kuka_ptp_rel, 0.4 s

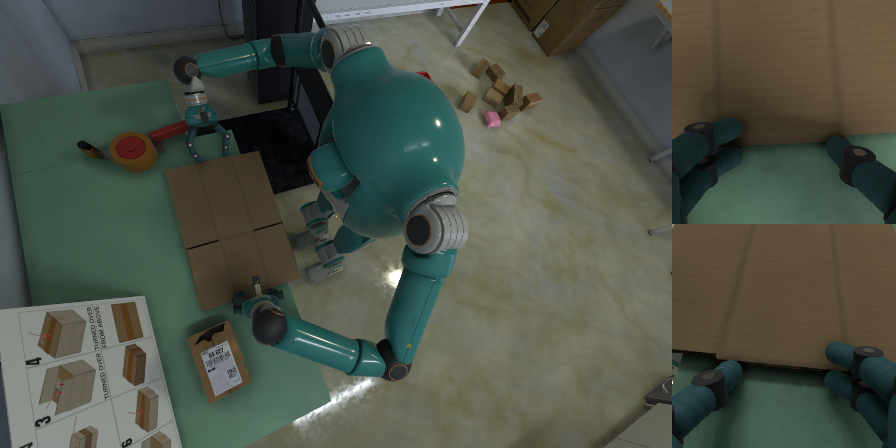R joints 17 50 -2 100 95 -84 9, 392 -262 23, 3 73 -68, 99 7 12, 60, tips 0 -40 145, 12 38 146, -12 38 146. L joints 34 51 -22 112 74 -87 34, 406 194 20, 1 -41 -91, -99 14 -8, 60, tips 0 39 146, 12 -38 147, -12 -38 146. Torso joints 467. Base. Camera 416 304 931, -31 -23 -92, -90 39 21

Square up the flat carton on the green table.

R: PTP_REL {A1 0.48, A2 0.57, A3 0.36, A4 2.00, A5 0.43, A6 -0.28, A7 2.44}
R: GRIP(60.4)
R: SET_thumb({thumb_x 0.0, thumb_y 1.3, thumb_z 0.2})
L: PTP_REL {A1 -0.62, A2 -0.38, A3 0.71, A4 -0.68, A5 1.26, A6 0.84, A7 -1.08}
L: GRIP(61.5)
